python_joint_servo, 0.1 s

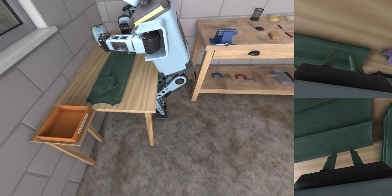R joints 108 38 -97 138 -102 87 102, 310 -126 878, 0 -1 -100, -1 -100 1, 42. L joints 106 -15 -86 48 -101 88 63, 534 -126 874, 0 -1 -100, -1 -100 1, 43. Torso joints 416. Base. Camera -20 920 1481, 13 -62 -77, -99 -11 -8
right.servo_j([1.890, 0.658, -1.687, 2.406, -1.779, 1.522, 1.774])
right.gripper.move(0.042)
left.servo_j([1.848, -0.264, -1.507, 0.845, -1.763, 1.534, 1.096])
left.gripper.move(0.043)
torso.move(0.416)
base.move(0.000, 0.000, 0.000)

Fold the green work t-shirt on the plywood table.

right.servo_j([1.890, 0.661, -1.686, 2.408, -1.780, 1.521, 1.773])
left.servo_j([1.849, -0.266, -1.508, 0.844, -1.764, 1.535, 1.097])
base.move(-0.002, -0.028, 0.001)
